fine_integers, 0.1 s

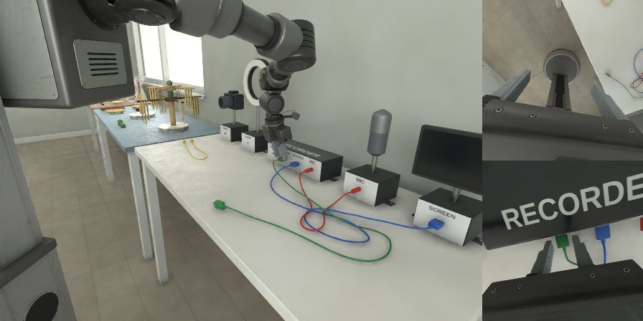R 611 -443 53, 17 -17 -97, -71 -70 0, 35. L 381 73 482, 0 0 -100, 0 -100 0, 110. Base. Camera -386 -508 392, 92 20 -34, 21 -98 -1
61102,-44265,5259,27916,-11684,3493,3475,38077,7317,48220,-31411,-10,20,11000,0,0,0

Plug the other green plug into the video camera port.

58569,-43017,8336,28668,-10281,3505,3475,38007,7310,48236,-31411,-11,9,11000,2,0,1
